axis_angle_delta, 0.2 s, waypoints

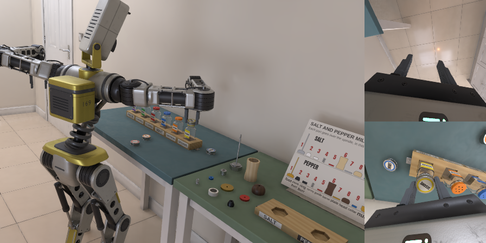R 407 -330 133, 12 3 -99, -18 98 1, 45. L 215 594 163, 0 0 -100, -74 67 0, 63. Base. Camera -984 -1035 644, 83 45 -32, 50 -86 10

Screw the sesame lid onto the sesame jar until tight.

right position: 0.0 0.0 -0.4; rotation: -0.22 0.98 0.00 6.4; gripper: 3.4
left position: 0.0 0.0 0.0
base: 0.0 0.0 0.0
